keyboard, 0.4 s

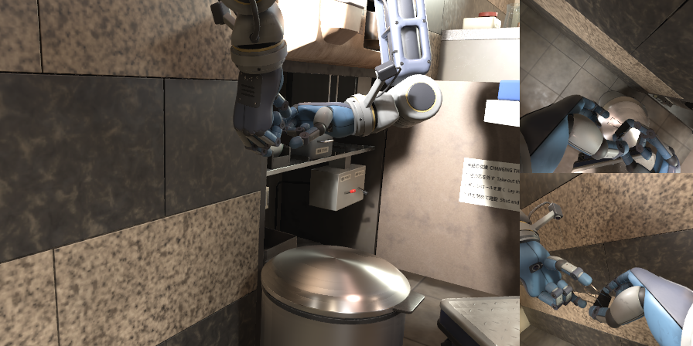R 39 81 648, -61 45 -65, -77 -16 61, 13, tips 14 22 104, 14 57 105, 5 38 52, -9 36 47. L 23 67 619, 48 48 74, 40 -87 30, 31, tips 13 -10 105, 13 -69 105, 5 -37 62, -9 -34 56. Camera 680, 1 20 98, 100 -3 0

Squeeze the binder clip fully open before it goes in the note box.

R> x12 L> d1 w1 x11 thumb 0 -5 0 index 0 6 0
